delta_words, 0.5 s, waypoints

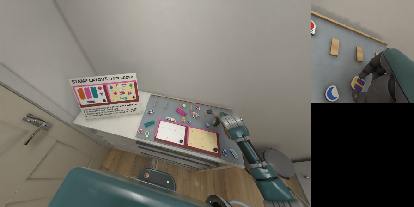R 409 646 306, 0 100 0, 62 0 79, 11, tips 15 29 124, 15 66 125, 6 44 64, -9 41 57, -21 41 52. Base. Head 14 54. Camera 697, 0 81 59, 100 0 0

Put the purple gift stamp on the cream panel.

R left 15 up 16 near 29 cw 15 close 11t501507498i501493499m500501498r499501499l500501499
